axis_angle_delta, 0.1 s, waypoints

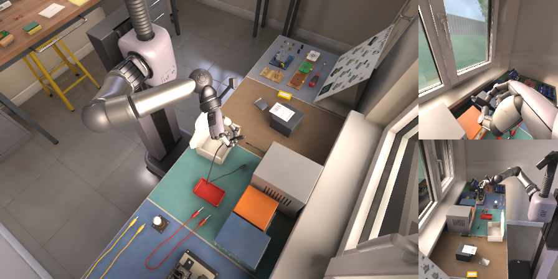R 551 -178 393, 68 22 -70, 30 -95 -1, 1, tips 14 29 90, 18 48 91, 6 38 53, -8 37 46. Base. Camera 705 -504 1003, -32 40 -86, 83 56 -4

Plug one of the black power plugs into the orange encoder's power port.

position: -2.3 -2.8 -6.6; rotation: 0.41 0.88 -0.23 6.6; gripper: 0.0; thumb: 0.2 1.1 -0.5; index: 0.0 -1.0 -0.6; middle: 0.0 0.0 0.0; ring: 0.0 -0.1 0.1
base: 0.0 0.0 0.0
